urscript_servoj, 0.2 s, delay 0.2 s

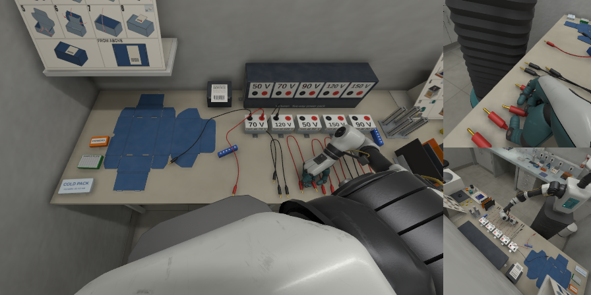R joints -12 52 53 -92 98 69, 145 -448 -2, -46 7 -88, 14 99 0, 11, tips 18 29 107, 18 65 108, 6 43 75, -10 40 66, -21 39 60. Torso joints 429. Base. Head -20 60. Camera 53 -29 714, 46 -17 -87, -34 -94 0
servoj([-0.2057, 0.9072, 0.9323, -1.6120, 1.7053, 1.2073])
rq_move(227)
set_thumb([0.018, 0.029, 0.107])
set_index([0.018, 0.065, 0.108])
set_middle([0.006, 0.043, 0.075])
set_ring([-0.010, 0.040, 0.066])
set_little([-0.021, 0.039, 0.060])
set_torso([0.429])
set_base([0.000, 0.000, 0.0000])
set_head([-0.3501, 1.0507])

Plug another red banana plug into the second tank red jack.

servoj([-0.1958, 0.8987, 0.9196, -1.6246, 1.7055, 1.2002])
rq_move(240)
set_thumb([0.017, 0.034, 0.106])
set_index([0.018, 0.060, 0.108])
set_base([0.000, 0.000, 0.0001])
